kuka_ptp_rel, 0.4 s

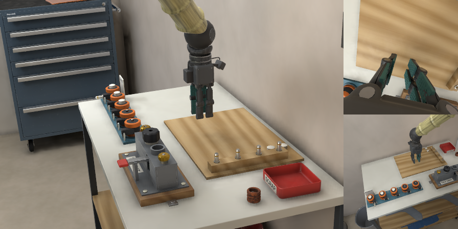R joints 110 17 33 83 -55 -46 43, 844 -145 88, -1 0 -100, -4 -100 0, 32. Torso joints 810. Camera 311 -1546 686, 28 88 -38, 95 -32 -6

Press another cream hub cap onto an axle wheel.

PTP_REL {A1 -3.72, A2 3.74, A3 1.78, A4 -9.87, A5 1.58, A6 -4.84, A7 -10.09}
